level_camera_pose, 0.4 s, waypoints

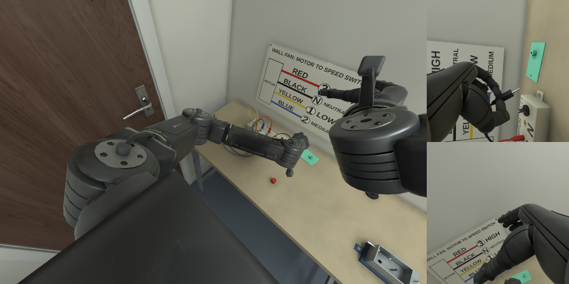R 263 186 273, -1 37 93, 99 -10 5, 81, tips 13 -10 103, 18 89 104, 3 90 105, -11 90 102, -24 88 86. L 320 536 406, -1 75 66, -96 18 -22, 1, tips 15 -28 89, 17 -46 91, 6 -38 53, -9 -36 47, -18 -35 42. Camera 657, 0 79 61, 100 0 0
R566547318499537593599490505081t500500500i500500500m500500500r500500500l500500500 L580634351499575566404518478001t500500500i500500500m500500500r500500500l500500500

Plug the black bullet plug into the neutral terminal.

L576640379499544590400508495000t503481489i503517487
